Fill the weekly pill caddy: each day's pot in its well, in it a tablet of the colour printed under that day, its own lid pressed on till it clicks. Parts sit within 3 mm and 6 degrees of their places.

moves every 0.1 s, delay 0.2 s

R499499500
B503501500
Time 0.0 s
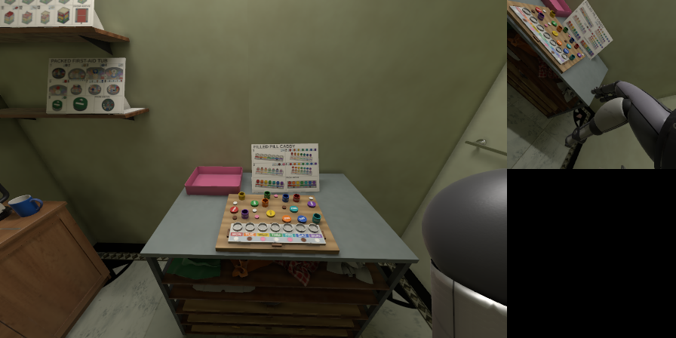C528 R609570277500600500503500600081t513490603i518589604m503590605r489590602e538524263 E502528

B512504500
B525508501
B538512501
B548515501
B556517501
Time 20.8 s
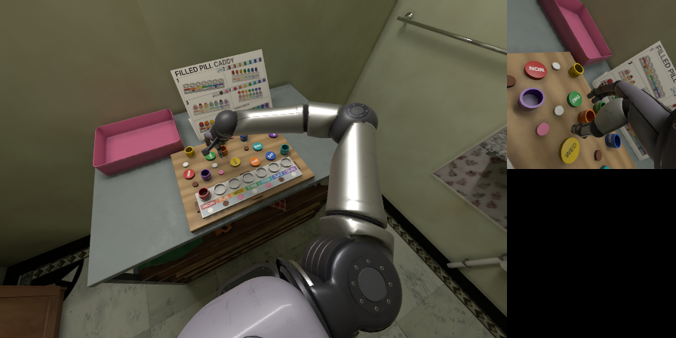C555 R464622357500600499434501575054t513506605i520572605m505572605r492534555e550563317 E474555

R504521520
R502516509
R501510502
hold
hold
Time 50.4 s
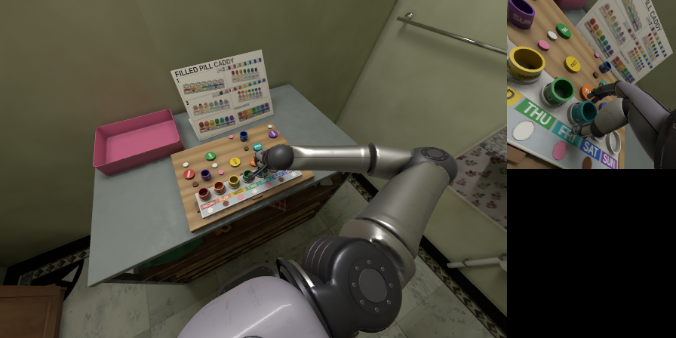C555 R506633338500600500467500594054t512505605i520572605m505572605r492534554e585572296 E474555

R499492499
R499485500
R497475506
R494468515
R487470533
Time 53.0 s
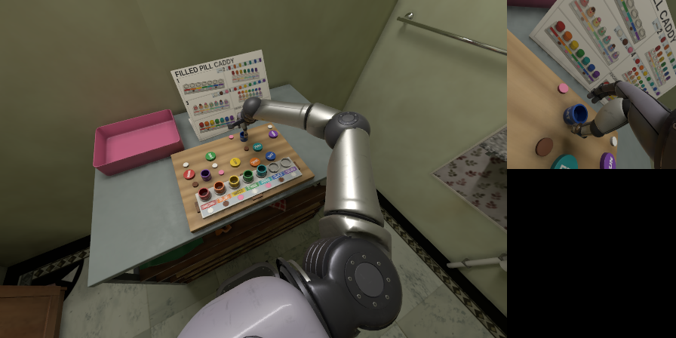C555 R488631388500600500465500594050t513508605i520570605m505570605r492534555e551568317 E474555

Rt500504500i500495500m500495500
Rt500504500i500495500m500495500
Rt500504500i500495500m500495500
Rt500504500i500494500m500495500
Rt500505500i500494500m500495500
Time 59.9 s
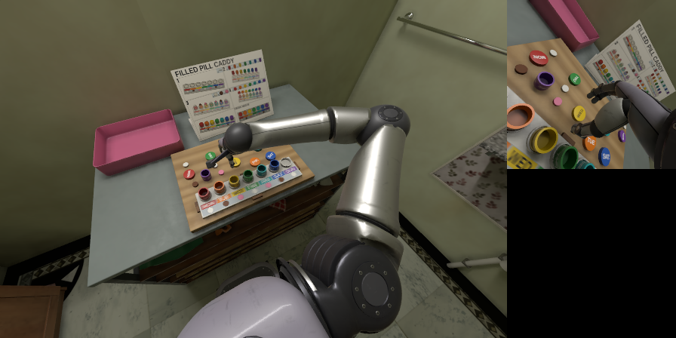C555 R472617338500600500451500587054t513506605i520572606m506572605r492534556e558559314 E474555

R452524492500492501500
R466528494500494501500
R479526496
R490520498
R496513499
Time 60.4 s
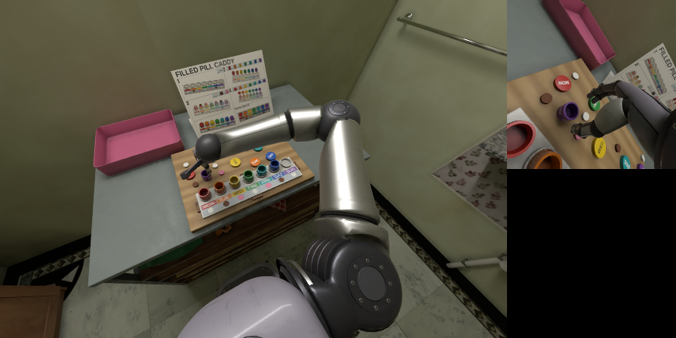C555 R454627335500600500442500582054t513506605i520572606m506572605r492534556e541562319 E474555

hold
hold
hold
hold
R500507498t500504500i499496500m500496500
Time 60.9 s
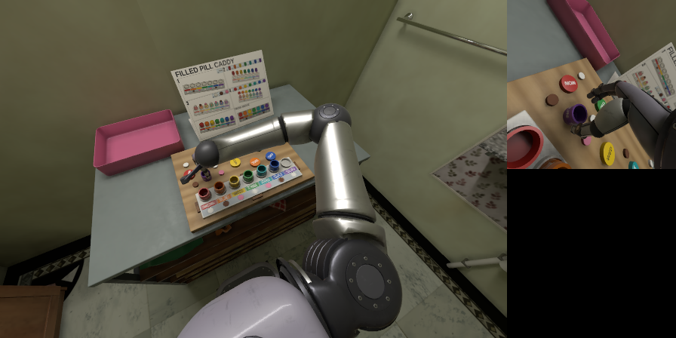C555 R453630335499600500442500581054t513506605i520572606m506572605r492534556e540564319 E474555

R500514497t500505500m500495500
R500517497i500496500m500495500
R500516498t499505500i500495500m500495500
Rt499504500i500495500m500495500
Rt500504500i500495500m500495500
Rt500504500i500495500m500494500
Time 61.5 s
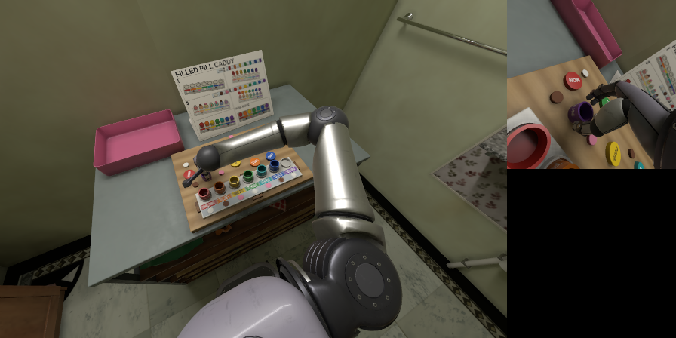C555 R453635335499600500442500581042t513512605i520566606m506566606r492534556e539566319 E474555

Rt500504500i500494500m500494500
Rt500504500i500494500m500494500
Rt500499500i500494500m500499500
R500496499t500504499i500498499m500498499
R502491500t501510498i499497499m500496498r500500498
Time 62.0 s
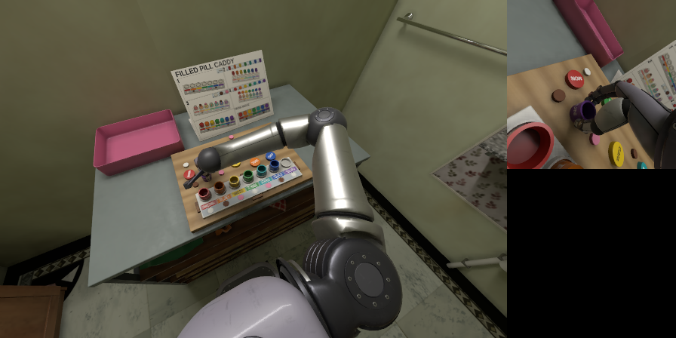C555 R453636335499600500442500581032t513515605i520559606m506559606r492534556e539567320 E474555

R510482501501502499500t501516497i499496498m500494497
R520473503501504499500t501512498i499496499m500495498r500500497e523489495
R535467506500506500500i500495499e537488491
R548464509500509500500r500500498e550490487
R559465511500510500500m499494499r500500498
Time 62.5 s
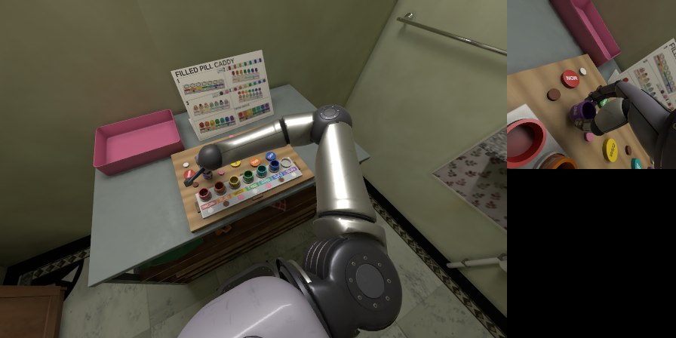C555 R457630336500600501444499583030t513516604i520559605m506559605r492534553e545563318 E474555

R565468511500512500500t500512498i499494499r500500498
R567471511500512499500t500514497i499493498m500493498r500500498
R568475511500512499500t501515497m500492497r500500498
R570479512500512499500r500500498
R571482513500513500500r500501498
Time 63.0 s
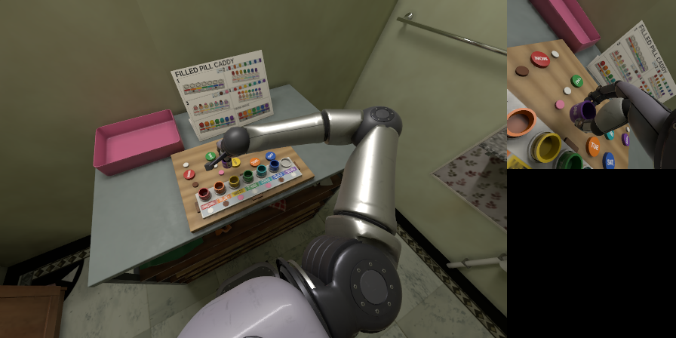C555 R480618340499600501456499590029t513516604i520558605m505558605r492534550e567561309 E474555

R572487513499513500500m500493498r500501498
R572492513499513500500
R571500513499513499500
R570508513500513499500r500501499
R562520511500512499500
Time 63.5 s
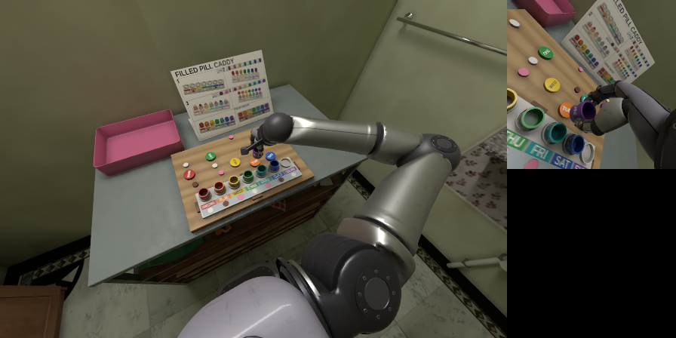C555 R508612346499600500472500596029t513516604i520558605m505558605r492535548e587569293 E474555

R552531509500510499500
R536537506
R522536504500504499500
R510529502
R504521501
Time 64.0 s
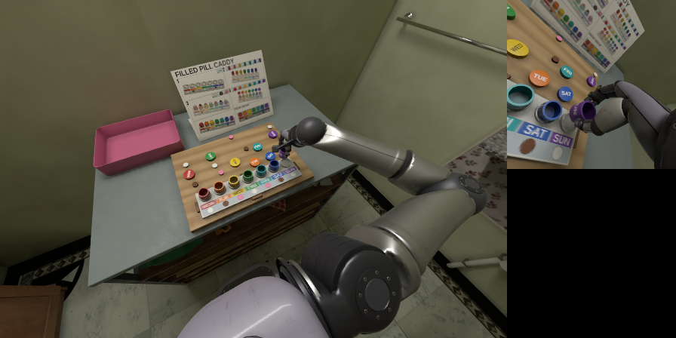C555 R529621350500600500485500599029t513516604i520558605m505558605r492536547e594578281 E474555

hold
hold
R499501499
hold
hold
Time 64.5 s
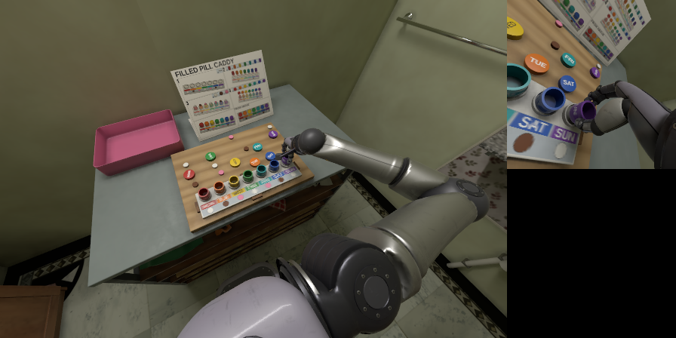C555 R531628350500600500487500599029t513516604i520558605m505558605r492536547e595578281 E474555

R499502500
R499504500
R499508500
R499510500
R499511499
R499509499
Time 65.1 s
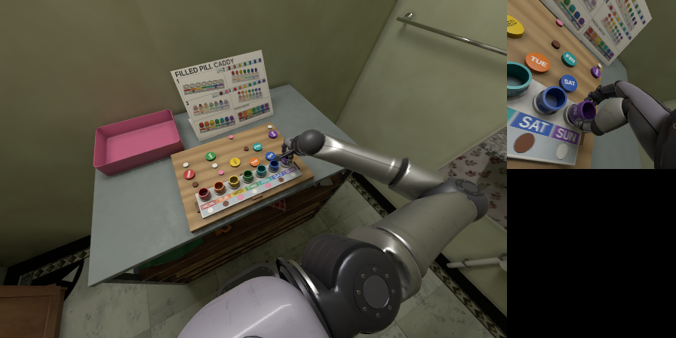C555 R531630350500600500486500599029t513516604i520558605m505558605r492536547e594578281 E474555

hold
R499502500
hold
hold
hold
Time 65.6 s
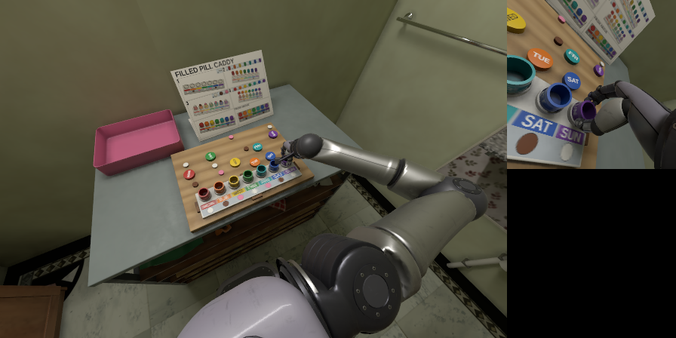C555 R531633350500600500486500599031t513515604i520559606m505559606r492536547e594578282 E474555

hold
Rt500508499i499497500m500496499
Rt500501500i500500501m500499500
Rt500498500i500501500m500502500
Rt500497500i500503500m500503500
Rt500497500i500504499m500504500
Rt500493500i500509500m500510500r500499502
Rt500493500i500511500m500511500r500498505
Rr500498506
Rr500499505
Rr500500504
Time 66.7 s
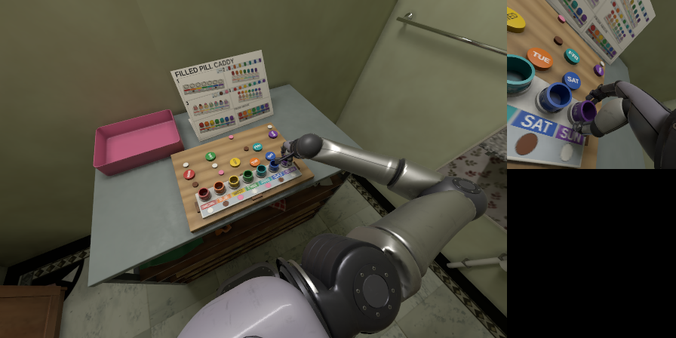C555 R531633350500600500486500599049t513508604i520569605m505570606r492534550e594578281 E474555

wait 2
Rr500500501
hold
R499495499
R499489499
R495482499
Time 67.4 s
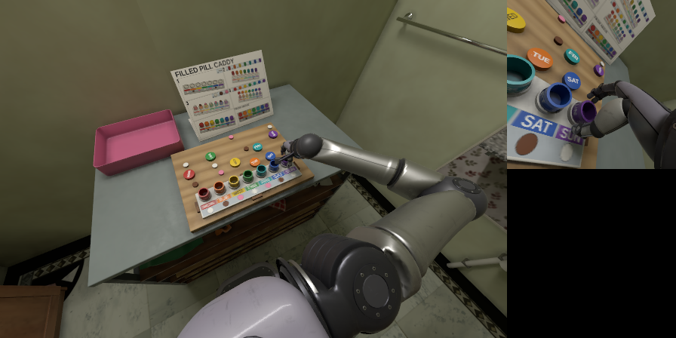C555 R531633350500600500486500599054t513506604i520572605m505572605r492534555e594578281 E474555

R488477499
R485478500
hold
R494492500
hold
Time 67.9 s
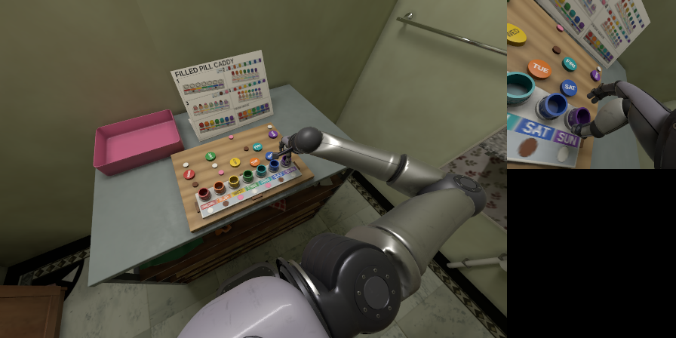C555 R528625350500600500486500599054t513506604i520572605m505572605r492534555e593577283 E474555

hold
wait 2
Rt500499500i499503500m500496499
Rt500494501i497509501m499484491
Rt500488500i495514500m499468475
Rt500486499i494513498m500470462
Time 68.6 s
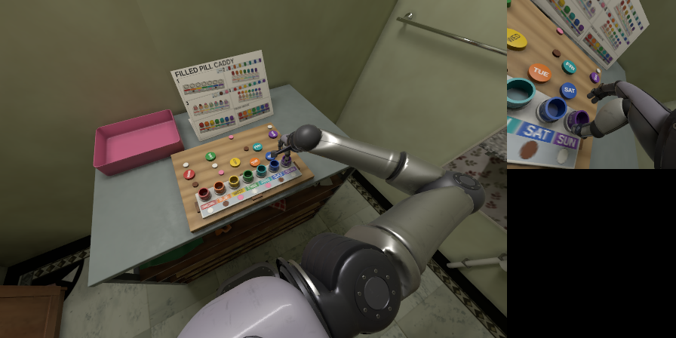C555 R528625350500600500486500599054t513505604i520574605m505570605r492534555e593577284 E474555

Rt500490498m501483468
hold
Rm500499493
hold
Rm500500499
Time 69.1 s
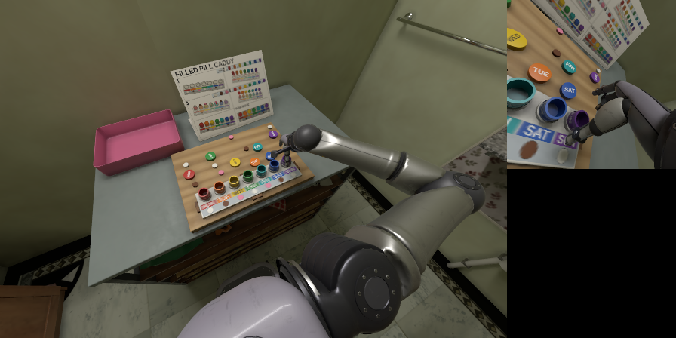C555 R528625350500600500486500599060t513490603i513589604m505537564r492534555e593577284 E474555

R498498499t500509501i499490501
R497493499501500500500t500517501i499483501
R493486499502498501500i500485501
R482480500502495501500t500512500i500487500
R468476500502491501500t500507500i500494500
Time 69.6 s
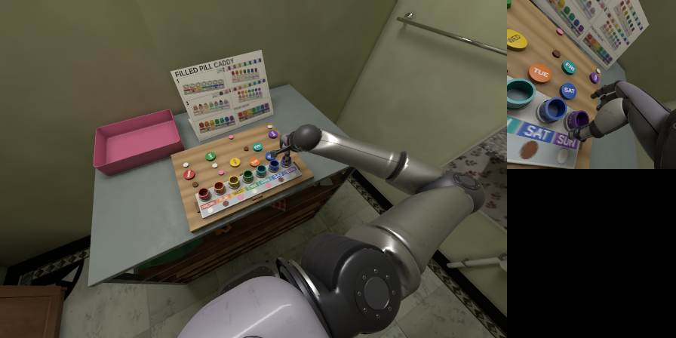C555 R527623350500600501486499599039t513504604i513574605m505537562r492534555e593576284 E474555

R451478500501487500500t500507500i500495500
R438482499500484500500t500507500i500495500e471476539
R430488499500482500500t501521497i502480497m500500498r500500498
R426493499500481500500t500503500i500495500m500500499r500499500
R425497498500480500500t500496500i500504500m500500501r500500501
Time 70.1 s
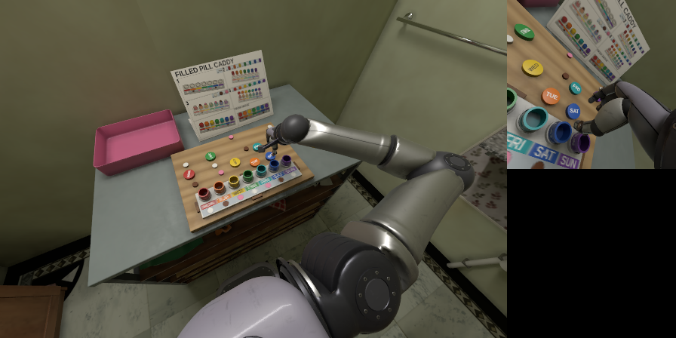C555 R510616350500600502470498595019t513517604i513561605m505537562r492534555e585569295 E474555

R425500498500480500500i499510501m500500501r500500501
R425502498500480500500
R425505498500480501500e445489531
R425507498500480501500e443494528
R425509499500480501500e442498524
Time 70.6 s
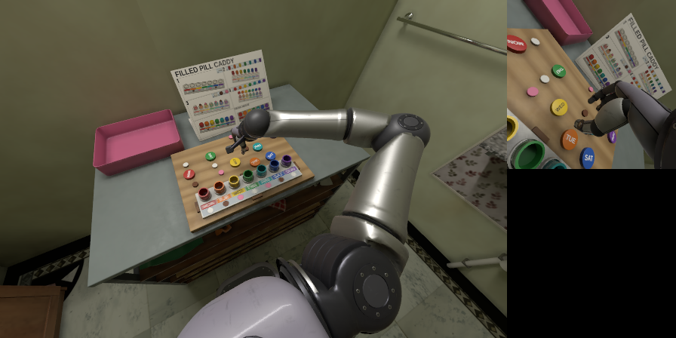C555 R481616350500600501446499584024t513514604i513565605m505537562r492534556e566560310 E474555

R426511499500480501500e439502521
R426514499501480501500e438506517
R427517498501481501500e437509513
R429520498501481501500e438514509
R434524498501483501500e441518505
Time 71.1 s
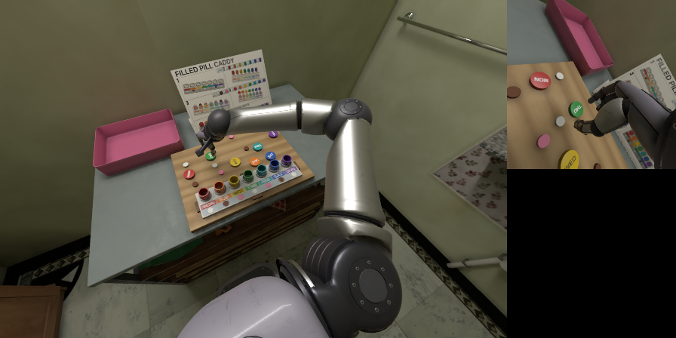C555 R449621350499600501424498565025t513514604i513565605m505537562r492534556e542561318 E474555

R442527499500485500500e445524502
R456530499500488500500e457523499
R470529499501492500500e470521498
R484525500501495501500
R493518500
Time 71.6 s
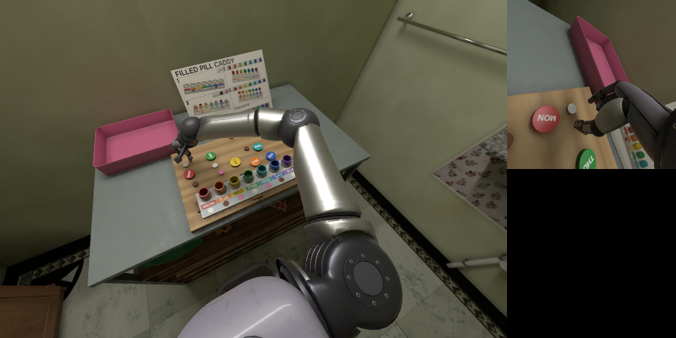C555 R431630350499600500414499551025t513514604i513565605m505537562r492534556e522568319 E474555

hold
hold
hold
hold
R500500499t500501500
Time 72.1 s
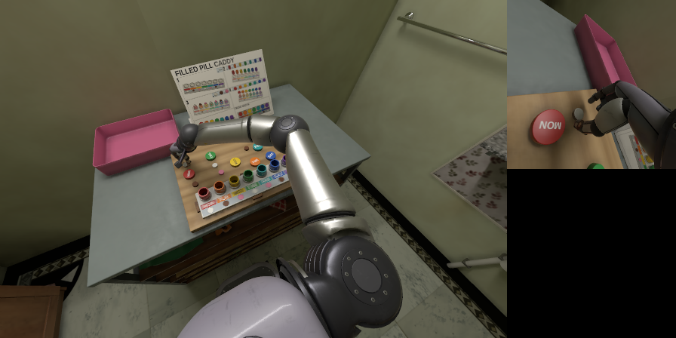C555 R429635350498600501413498549025t513514604i513565605m505537562r492534556e520571319 E474555

R501505498t500505500i500496500
R501510498
R501512498t500504500i500496500
R500511498t500504500i500496500
Ri500496500
Rt500503500i500496500
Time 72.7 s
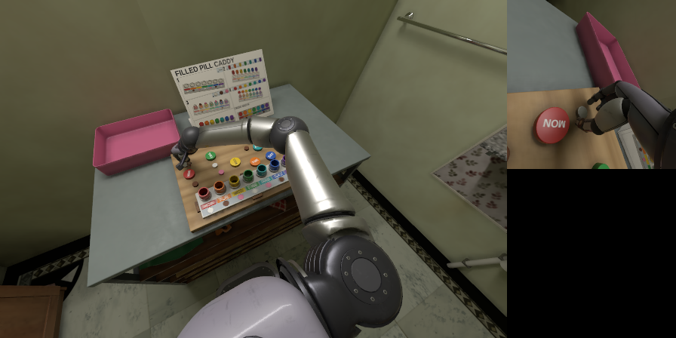C555 R429638350498600501413498549017t513519604i513560605m505537562r492534556e520573319 E474555

Rt500503500i500496500
R500500499t500503500i500496500
Rt500504500i500496500
Rt500504500i500496500
Rt500504500i500496500
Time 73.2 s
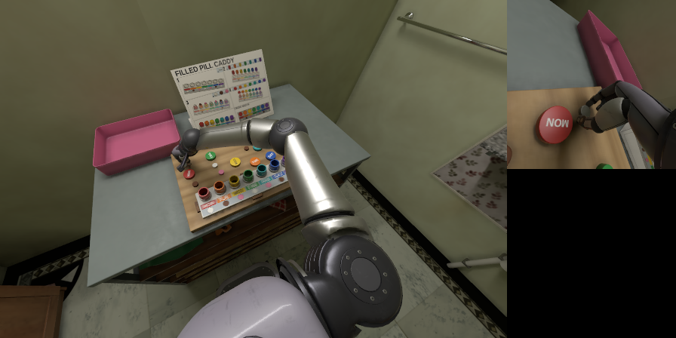C555 R429639350498600501413498549010t513523605i513554606m505537562r492534556e519573319 E474555

R500499499t500502499i500498499
R500496499i500498499m500500499r500500498
R501492498500501499500m500500498
R504482494500502499500t500503500i500497500r500500498
R509474487500503500500m500500498
R517469475500506500500
R525467465500508500500
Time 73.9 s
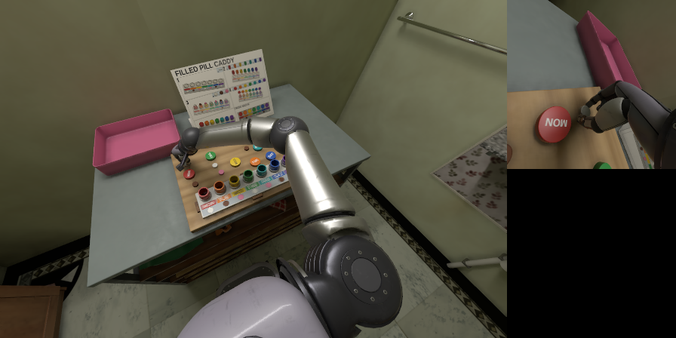C555 R430635348499600501414498550009t513523604i513553606m505537560r492534553e521570319 E474555

R531468456500510500500e536473499
R534471451500511500500e536478498
R536476448500512500500e534483497
R537481447500513500500e530486496
R536488448500513500500e526490496
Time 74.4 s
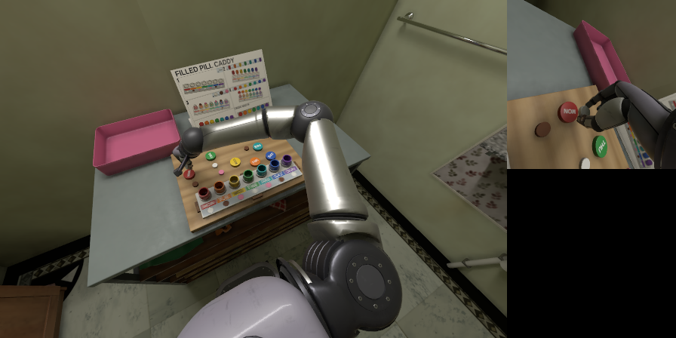C555 R440625335498600501420498560009t513523605i513553606m505537560r492534553e534561319 E474555

R534494452500512499500e521493497
R528503460500509499500
R521509470500507499500
R512513481
R506512490
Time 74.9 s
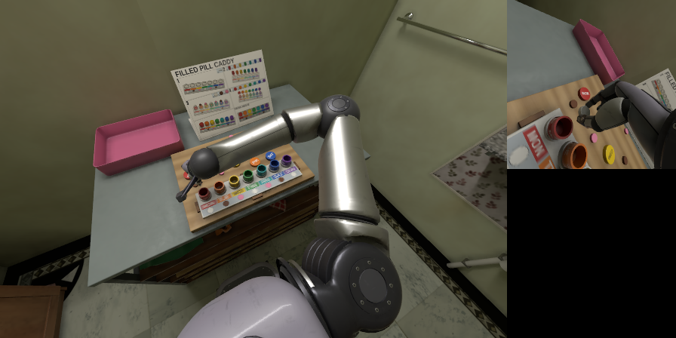C555 R453622317498600502430498571009t513523605i513553606m505537560r492534553e542559318 E474555

R502508496
R500504498
hold
hold
hold
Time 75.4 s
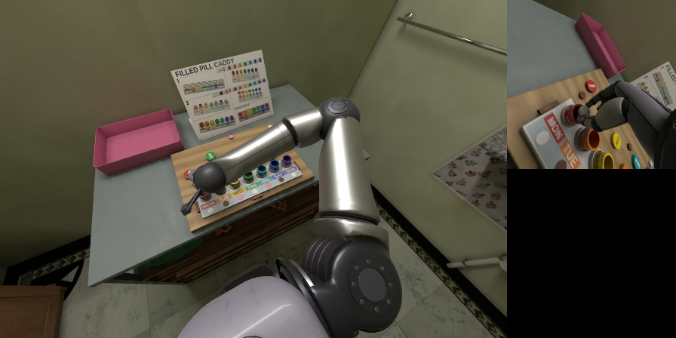C555 R456626313499600502432498573009t513523605i513553606m505537560r492534553e541560318 E474555

R499502500
R499504500
R499504500
R499503500
hold
hold
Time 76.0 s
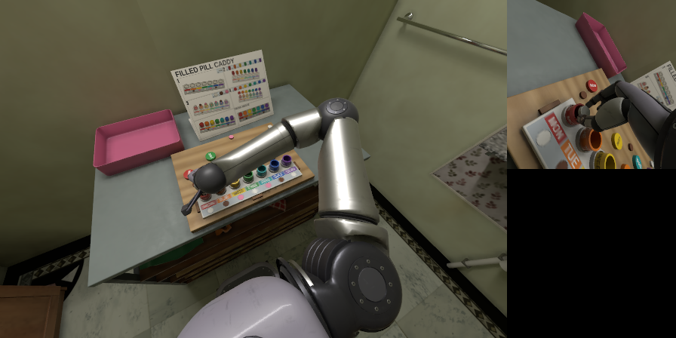C555 R456627314499600502432498573009t513523605i513553606m505537560r492534553e541561318 E474555

R500500499
hold
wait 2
Rt499502499r500500499
Rt500501500i500499500r500500499
Rt500499500i500501500r500500501
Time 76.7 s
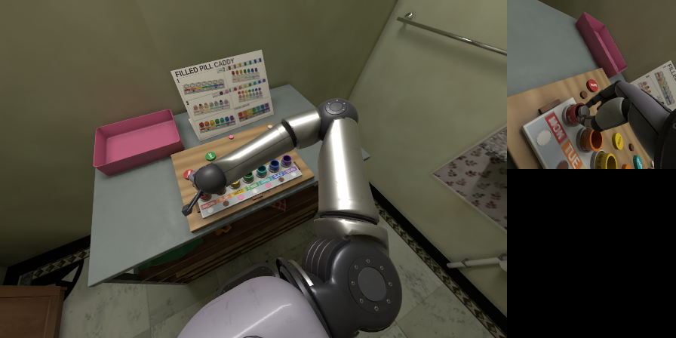C555 R456628314499600502432498573009t513523605i513553606m505537560r492534553e541561318 E474555

Rt501498500i500502500r500500501
Rt501496500i500504500
Rt500495500i500505500
Rt500492500i500510500m500500501r500500501
Rm500500502
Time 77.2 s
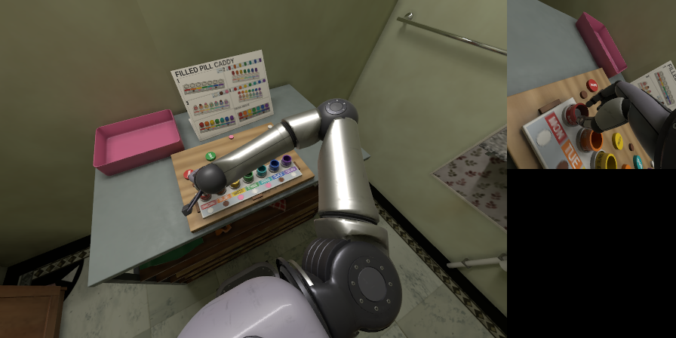C555 R456628314499600502432498573015t513519605i513557606m505537560r492534553e541561318 E474555

Rt500496500r500500502
Rm500500502
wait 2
R499499499
R498495500500499500500
R496491502500498500500
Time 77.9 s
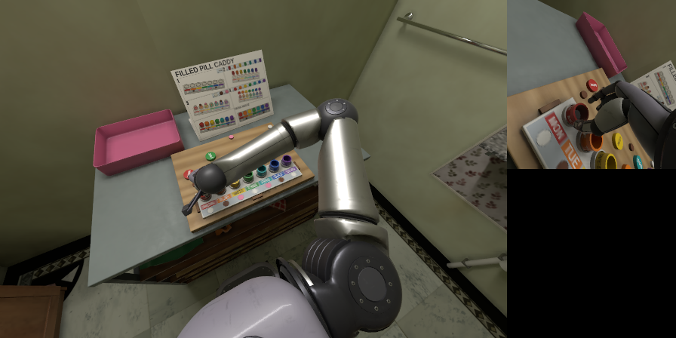C555 R456628314499600502432498573025t513513605i513565606m505537562r492534556e541561318 E474555

R493488506500493500500
R489489510500489500500
R485492514500484500500
R482496518500481500500
R481501519500479500500e497504501
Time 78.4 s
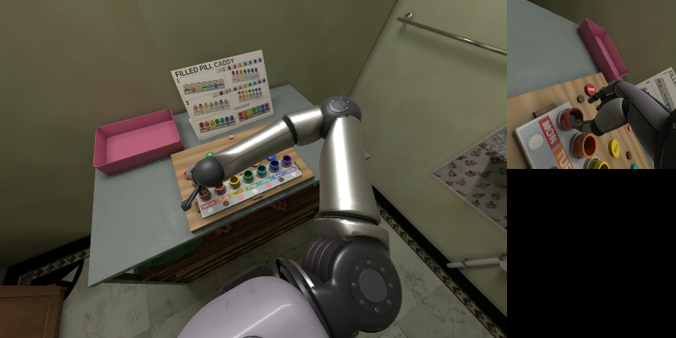C555 R453624316499600501425498566025t513513605i513565606m505537562r492534556e542559318 E474555

R480506520500478500500
R480512520500479501500
R481517518500480501500
R485523514500485501500
R490526510501489501500
